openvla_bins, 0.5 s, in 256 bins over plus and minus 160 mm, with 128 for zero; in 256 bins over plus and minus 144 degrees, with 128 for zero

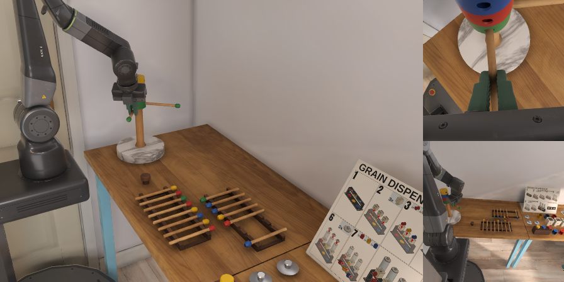R -285 -108 1533, -1 64 76, 100 4 -3, 9. Camera 800, 2 -90 -44

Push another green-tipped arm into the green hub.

128 127 132 128 128 128 0
